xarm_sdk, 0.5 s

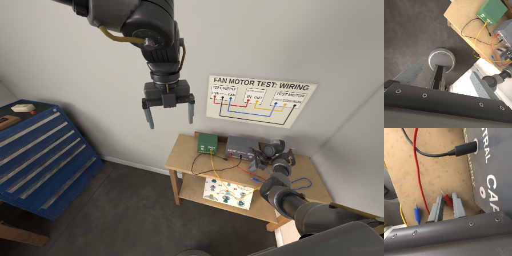R 512 -513 14, 13 23 -96, 88 -47 0, 21. L 457 -26 525, 0 0 -100, 0 -100 0, 110. Camera 133 -19 771, 74 -17 -65, -22 -98 0
right.set_servo_cartesian([511.9, -512.6, 14.3, 179.8, -15.3, 62.2])
right.set_gripper_position(166)
left.set_servo_cartesian([456.5, -26.4, 524.9, -180.0, 0.0, 0.0])
left.set_gripper_position(850)

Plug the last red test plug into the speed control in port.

right.set_servo_cartesian([506.4, -522.6, 15.8, 179.7, -15.2, 62.2])
left.set_servo_cartesian([456.8, -26.5, 524.8, -180.0, 0.0, 0.0])
